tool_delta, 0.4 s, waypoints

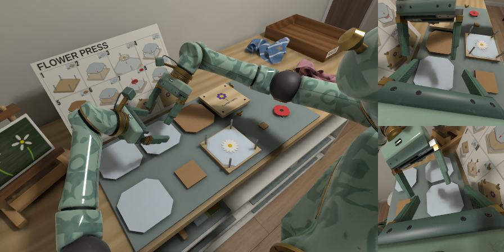R -114 489 529, -57 64 -52, -59 12 80, 110. L -123 495 476, 56 64 52, 59 14 -80, 110. Base. Camera 595, -2 73 69, 100 3 0

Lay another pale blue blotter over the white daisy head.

R492507531501501502500 L492503527 B500500500
